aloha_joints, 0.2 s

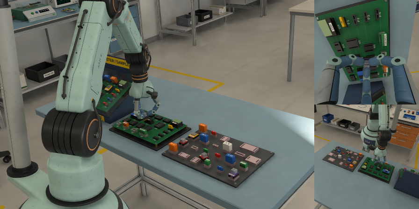R joints -28 29 105 -6 40 -106, 422 225 64, 0 -1 -100, -75 66 -1, 12, tips 0 -14 132, 12 7 132, -12 7 131. Torso joints 286. Base. Camera -464 -789 740, 62 66 -43, 69 -71 -9
[-0.482, 0.510, 1.827, -0.108, 0.699, -1.856, 0.08, 0.000, -0.014, 0.132, 0.012, 0.007, 0.132, -0.012, 0.007, 0.131, 0.286, 0.000, 0.000, 0.000]

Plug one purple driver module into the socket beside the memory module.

[-0.512, 0.542, 1.816, -0.105, 0.683, -1.994, 0.00, 0.000, -0.007, 0.126, 0.000, -0.001, 0.122, -0.001, 0.000, 0.123, 0.286, 0.000, 0.000, 0.000]
